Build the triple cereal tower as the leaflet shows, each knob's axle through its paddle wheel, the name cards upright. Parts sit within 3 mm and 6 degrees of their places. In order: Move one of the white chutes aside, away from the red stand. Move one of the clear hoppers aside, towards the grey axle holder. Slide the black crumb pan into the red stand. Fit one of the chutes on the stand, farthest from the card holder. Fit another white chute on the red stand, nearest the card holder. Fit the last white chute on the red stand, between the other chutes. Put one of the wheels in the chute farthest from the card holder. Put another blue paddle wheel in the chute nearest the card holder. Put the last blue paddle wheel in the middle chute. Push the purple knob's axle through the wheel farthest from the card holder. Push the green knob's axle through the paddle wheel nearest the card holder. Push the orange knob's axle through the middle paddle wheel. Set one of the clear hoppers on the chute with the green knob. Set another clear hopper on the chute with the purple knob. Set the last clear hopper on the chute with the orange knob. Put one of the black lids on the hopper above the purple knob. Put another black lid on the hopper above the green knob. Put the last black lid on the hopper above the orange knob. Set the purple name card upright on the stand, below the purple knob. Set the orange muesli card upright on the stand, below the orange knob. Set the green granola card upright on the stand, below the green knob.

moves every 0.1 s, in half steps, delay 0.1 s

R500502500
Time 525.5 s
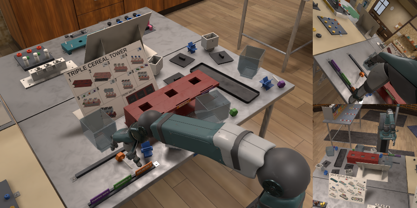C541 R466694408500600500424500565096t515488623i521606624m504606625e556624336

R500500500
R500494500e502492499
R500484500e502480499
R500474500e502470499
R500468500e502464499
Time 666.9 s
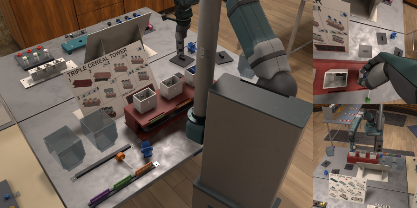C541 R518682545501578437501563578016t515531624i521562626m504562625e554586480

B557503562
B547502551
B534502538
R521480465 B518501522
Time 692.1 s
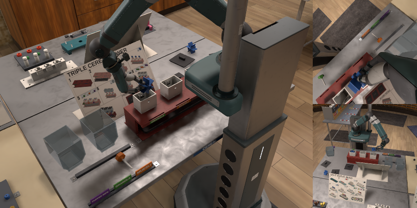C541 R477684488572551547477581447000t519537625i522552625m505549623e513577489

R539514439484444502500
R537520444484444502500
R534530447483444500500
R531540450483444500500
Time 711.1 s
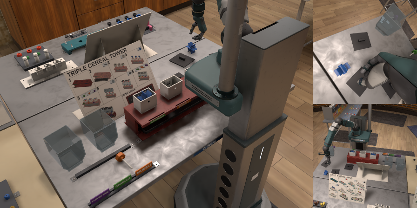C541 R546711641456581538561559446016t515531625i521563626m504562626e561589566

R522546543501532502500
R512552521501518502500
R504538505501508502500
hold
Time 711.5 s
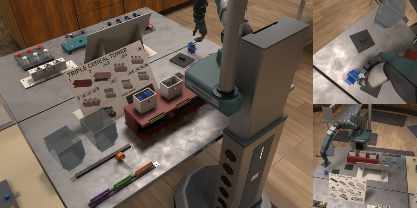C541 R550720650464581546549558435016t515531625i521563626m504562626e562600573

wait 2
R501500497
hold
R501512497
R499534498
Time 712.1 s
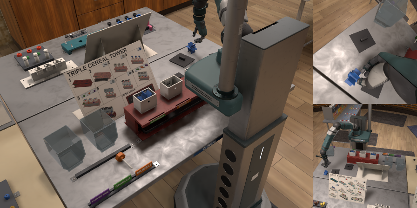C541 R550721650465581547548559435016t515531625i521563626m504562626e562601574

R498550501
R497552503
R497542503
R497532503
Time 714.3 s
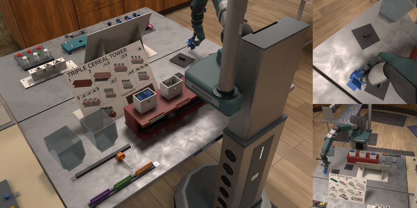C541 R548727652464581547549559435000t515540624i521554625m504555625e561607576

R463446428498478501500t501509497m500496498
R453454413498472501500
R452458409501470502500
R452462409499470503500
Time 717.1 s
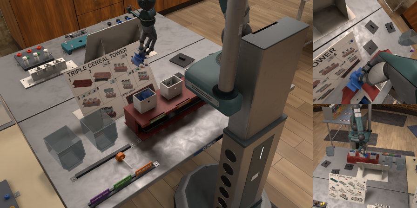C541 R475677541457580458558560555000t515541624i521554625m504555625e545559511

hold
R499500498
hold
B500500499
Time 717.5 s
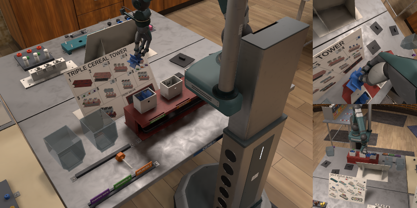C541 R471676537460580455554560559000t515541624i521554625m504555625e544559510

B496500494
B490500484
B482500471
R506500498 B475501458
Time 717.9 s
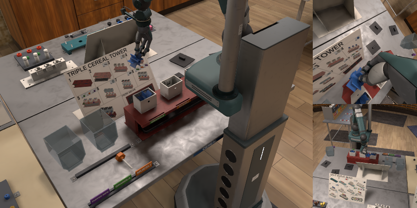C541 R473676538459580455555560557000t515541624i521554625m504555625e545559509

R506500498 B468501447
B461502435
B456503430
R505498496 B453503425
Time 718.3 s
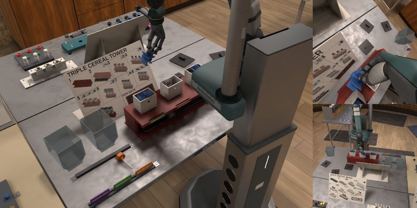C541 R488676543453580462563560549000t515541624i521554625m504555625e556559504

B450504421
B449504418
R501500497502502499500 B449504417
B449504419
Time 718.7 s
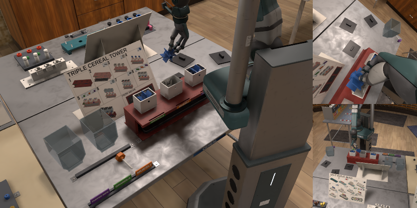C541 R513676545446580473572560534000t515541624i521554625m504555625e570559492

R499502498 B450504424
B450503428
B456503436
R525500504 B464502442
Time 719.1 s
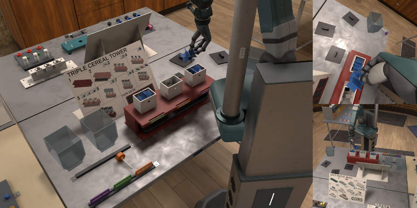C541 R535676540442581487579559517000t515541624i521554625m504555625e582559477

B471502451
R512494485 B477502462
R501500497 B485501473
B493501487
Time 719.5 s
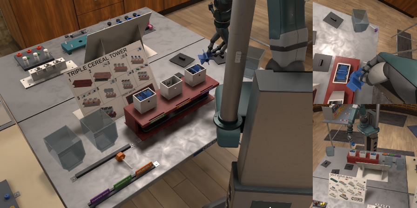C541 R554675534441580496580559506000t515541624i521554625m504555625e590558463

R490506508498498501500
hold
hold
hold
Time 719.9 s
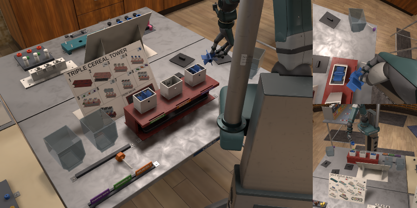C541 R555676533440580496580560504000t515541624i521554625m504555625e589560464

hold
hold
hold
hold
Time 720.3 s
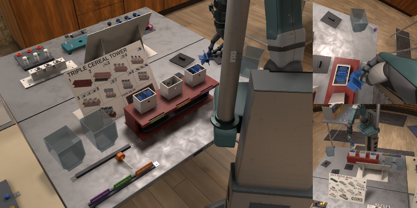C541 R554677535441581496581559504000t515541624i521554625m504555625e590559462

hold
R496504501
R495504498499498503500
R475502490499488503500
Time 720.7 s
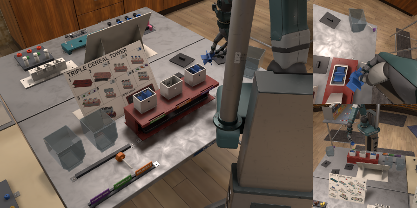C541 R555676534441581497580559504000t515541624i521554625m504555625e590559462

R451500482499474503500
R415502478499462503500
R390508479499454503500
R375514478498450501500
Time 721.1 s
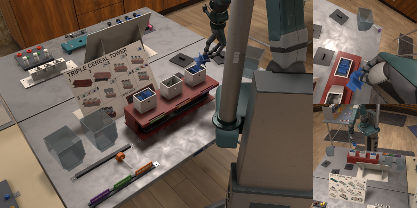C541 R545676531442581487579559516000t515541624i521554625m504555625e587559463

R377516477498450501500
R389514477498456501500
R409516478498464501500
R441532485501478502500
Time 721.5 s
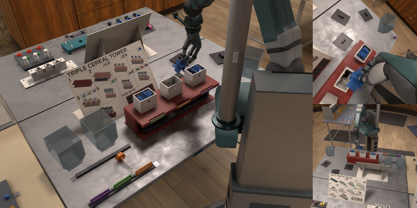C541 R520679527451580467569560541000t515541624i521554625m504555625e575564468

R471548491501488502500
R494556496
R501550497
R503530497
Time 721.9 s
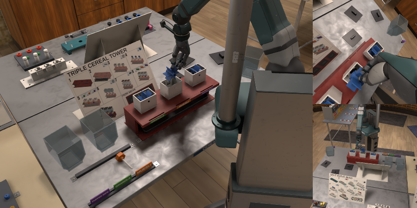C541 R512688525455580461564560548000t515541624i521554625m504555625e568569472

R503510497
hold
hold
R503500497
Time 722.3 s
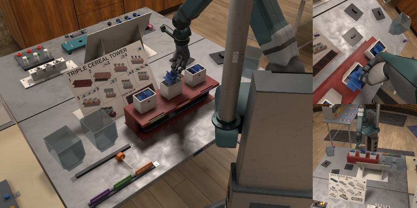C541 R512692525454580461564560548000t515541624i521554625m504555625e567570474

hold
R503500497497500499500
R501500497495500498500
R501504497495500498500
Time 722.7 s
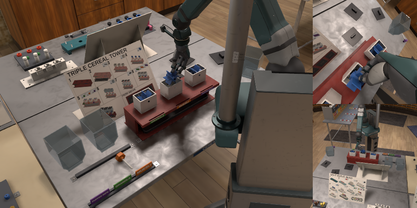C541 R512692525455580461565560547000t515541624i521554625m504555625e567570474

R501512497
R502518495
R502518495
R503514497
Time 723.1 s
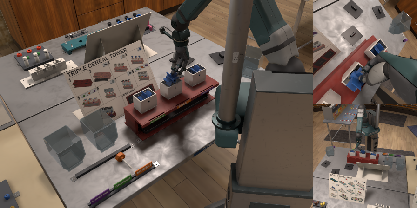C541 R512695525456580459565560546000t515541624i521554625m504555625e565572475

R503512497
R503510497
hold
hold
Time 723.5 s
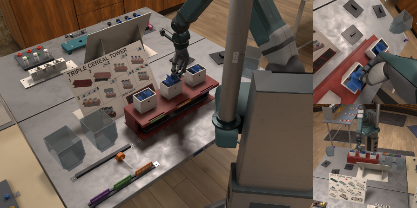C541 R512697525456580459565560547000t515541624i521554625m504555625e564573477

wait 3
R502506495
R502510495
R503514497m500495497
R501512497
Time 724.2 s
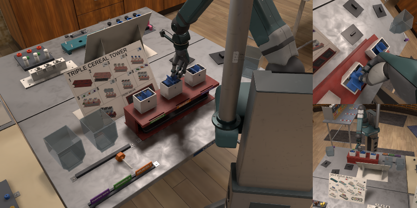C541 R512698525456580459565560547000t515541624i521554625m504555625e564574477

R501508497
hold
hold
hold
hold
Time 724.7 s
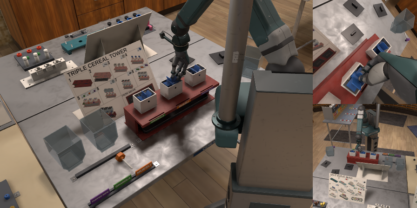C541 R512700525456580460565560547000t515540624i521554625m504554625e563575478

Rt501507498i499495498m500497499
Rt500502499i500498499m500499499
Rt500499500i500501500m500501500
Rt500497500i500503500m500503500
Rt500495500i500505500m500505500
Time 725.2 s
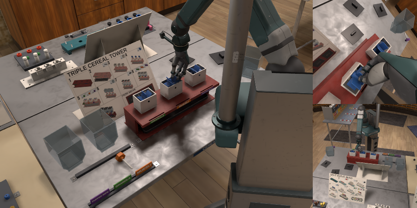C541 R512700525456580459565560547002t515539625i521555625m504556625e563575478

Rt500494500i500506500m500505500
Rt500496500i500504500m500503500
Ri500501500m500502501
R503498497m500502501
R506488500500502500500
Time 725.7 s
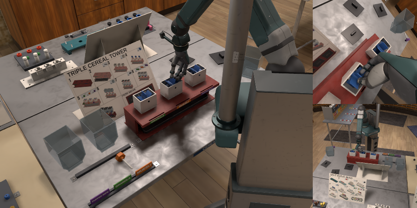C541 R512700525456580459565560547012t515533624i521561625m504559624e563575478

R509476501
R509464501
R508456499
R506450498
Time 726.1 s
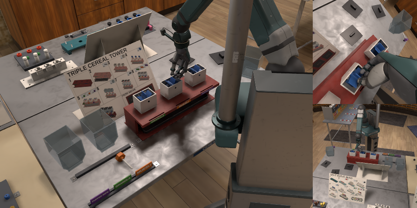C541 R513695525456580460566560546012t515533624i521560625m504561625e565572476

R503450497
R501466497
hold
hold
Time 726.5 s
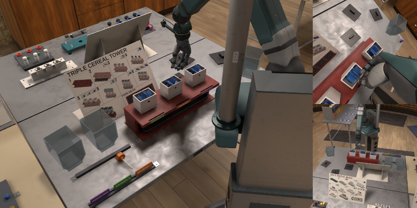C541 R513686525455580460566560546012t515533624i521560625m504561625e569569472

hold
hold
hold
Rt500499500i500503501m500499500
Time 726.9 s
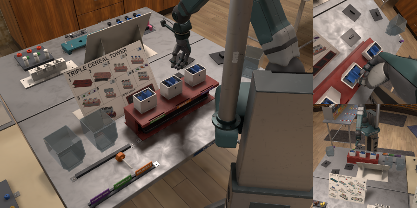C541 R513686526456580460566560546012t515533624i521560625m504561625e569569472

Rt499490502i499514503m500492494
Rt499474502i497529502m501482476
Rt500462499i496537498m502485461
Rt501465497i495531496m502493460
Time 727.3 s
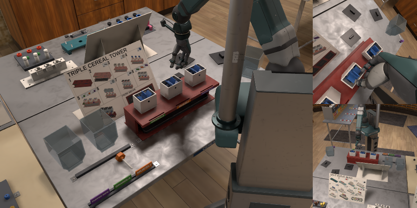C541 R513686526456580460566560546025t514523626i520575628m505551616e569569472

Rm501500477
Rm500500491
Rm500500496
hold
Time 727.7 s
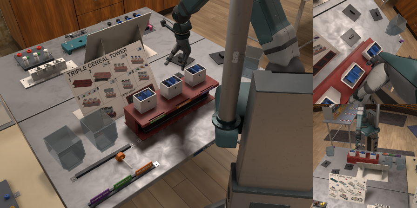C541 R513686526456580460566560546070t515489623i516605624m506543577e569569472

hold
hold
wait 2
R537494501501504502500t500508501i500495501
R574488509501508502500t500516501i500488501
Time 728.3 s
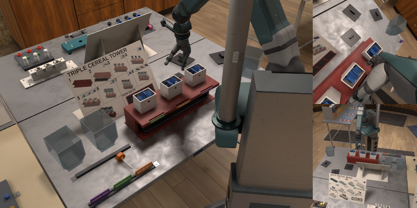C541 R513686526456580460566560546071t515488623i515605624m506543575e569569472

R608488516501510504500t500515501i500488501
R622494519501512504500t500512500i500491499
R628506523501514504500t500513500i500491499
R627514526501514504500t500512500i500489500
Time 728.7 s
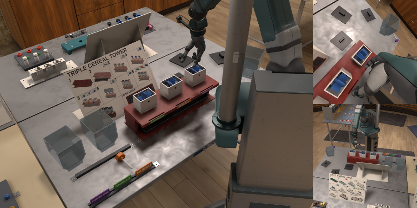C541 R532684529452580464568560542047t515504624i515590626m506543575e578564471

R627524526501514504500t500506500i500489500
R625528527501516504500t500503500i500495500
R624532525501516504500t500502500i500496500
R625534527503516503500i500497500m500500499
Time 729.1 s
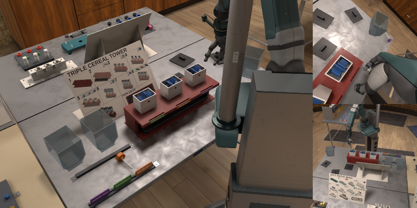C541 R557688535448580471572559536031t515515624i515578625m506543575e588564473

R625534527503516503500i500499500
R627532528503516503500t500503500i500496500
R627532528504516505500t500501500i500501500
R628534530504514505500
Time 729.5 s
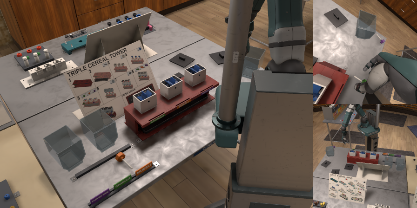C541 R582694541445581478576559529028t515517624i516576625m506543574e598566480

R627534528504514505500
R630534529506512504500
R629536527506510504500
R627536528505508502500
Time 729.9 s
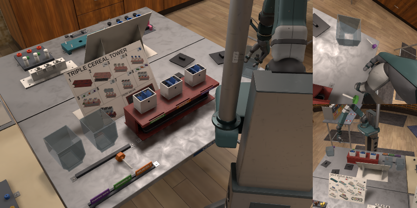C541 R607701548444582485578558522028t515517624i515577625m506543574e609572486

R627536528505506502500
R628536530505506502500
R630536529505504502500
R627538528505502502500
